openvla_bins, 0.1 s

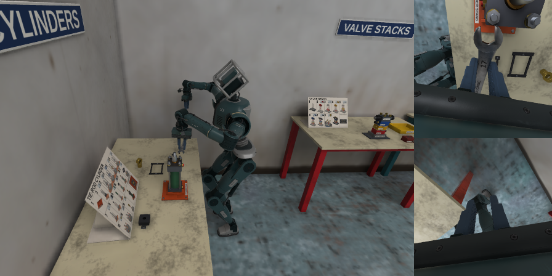R -177 -263 2015, -6 87 49, 39 -43 82, 25. L -148 55 1378, -5 88 48, -100 -8 6, 19. Base. Camera 967, 5 -87 -48

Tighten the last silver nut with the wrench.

128 128 128 128 128 128 58 128 125 123 129 103 114 0 128 128 128
